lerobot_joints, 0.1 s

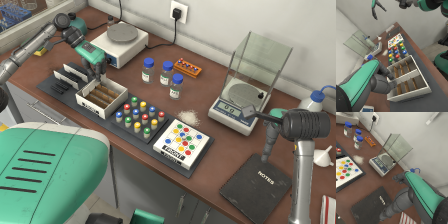R joints 152 82 -81 98 -87 107 -164, 434 -433 1138, 0 -1 -100, 100 0 0, 96, tips 15 -12 123, 21 106 124, 4 106 125, -13 107 122, -28 104 102. L joints 119 36 -83 57 133 -92 -65, 612 155 994, -4 -13 -99, 8 99 -13, 0, tips 15 -39 124, 17 -52 126, 7 -44 64, -10 -42 58, -21 -42 52. Torso joints 120. Base. Camera -67 -270 1724, 64 14 -76, 30 -95 8
{"right_j1.pos": 151.9, "right_j2.pos": 82.5, "right_j3.pos": -80.5, "right_j4.pos": 98.4, "right_j5.pos": -86.9, "right_j6.pos": 106.5, "right_j7.pos": -163.9, "right_grip.pos": 100, "right_thumb_x.pos": 15.0, "right_thumb_y.pos": -12.0, "right_thumb_z.pos": 123.1, "right_index_x.pos": 21.1, "right_index_y.pos": 105.6, "right_index_z.pos": 124.2, "right_middle_x.pos": 4.0, "right_middle_y.pos": 106.3, "right_middle_z.pos": 125.3, "right_ring_x.pos": -12.5, "right_ring_y.pos": 106.7, "right_ring_z.pos": 121.6, "right_little_x.pos": -28.1, "right_little_y.pos": 104.4, "right_little_z.pos": 102.2, "left_j1.pos": 119.2, "left_j2.pos": 36.3, "left_j3.pos": -82.8, "left_j4.pos": 57.2, "left_j5.pos": 133.4, "left_j6.pos": -92.2, "left_j7.pos": -65.2, "left_grip.pos": 0, "left_thumb_x.pos": 15.4, "left_thumb_y.pos": -39.2, "left_thumb_z.pos": 124.2, "left_index_x.pos": 16.7, "left_index_y.pos": -51.6, "left_index_z.pos": 125.7, "left_middle_x.pos": 6.6, "left_middle_y.pos": -44.2, "left_middle_z.pos": 64.1, "left_ring_x.pos": -9.8, "left_ring_y.pos": -41.9, "left_ring_z.pos": 57.9, "left_little_x.pos": -21.4, "left_little_y.pos": -41.7, "left_little_z.pos": 52.4, "t1.pos": 120.3, "forward.pos": 0.0, "left.pos": 0.0, "turn_left.pos": 0.0}

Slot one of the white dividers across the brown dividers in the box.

{"right_j1.pos": 151.9, "right_j2.pos": 82.5, "right_j3.pos": -80.5, "right_j4.pos": 98.4, "right_j5.pos": -86.9, "right_j6.pos": 106.5, "right_j7.pos": -163.9, "right_grip.pos": 100, "right_thumb_x.pos": 14.9, "right_thumb_y.pos": -12.0, "right_thumb_z.pos": 123.1, "right_index_x.pos": 21.1, "right_index_y.pos": 105.6, "right_index_z.pos": 124.3, "right_middle_x.pos": 3.9, "right_middle_y.pos": 106.3, "right_middle_z.pos": 125.3, "right_ring_x.pos": -12.6, "right_ring_y.pos": 106.7, "right_ring_z.pos": 121.6, "right_little_x.pos": -28.2, "right_little_y.pos": 104.3, "right_little_z.pos": 102.2, "left_j1.pos": 118.8, "left_j2.pos": 36.5, "left_j3.pos": -82.7, "left_j4.pos": 57.7, "left_j5.pos": 133.3, "left_j6.pos": -91.8, "left_j7.pos": -65.2, "left_grip.pos": 0, "left_thumb_x.pos": 17.7, "left_thumb_y.pos": -46.4, "left_thumb_z.pos": 122.1, "left_index_x.pos": 18.0, "left_index_y.pos": -44.6, "left_index_z.pos": 122.7, "left_middle_x.pos": 6.6, "left_middle_y.pos": -44.3, "left_middle_z.pos": 64.0, "left_ring_x.pos": -9.9, "left_ring_y.pos": -41.3, "left_ring_z.pos": 57.9, "left_little_x.pos": -20.5, "left_little_y.pos": -40.8, "left_little_z.pos": 53.1, "t1.pos": 120.3, "forward.pos": 0.0, "left.pos": 0.1, "turn_left.pos": 0.0}
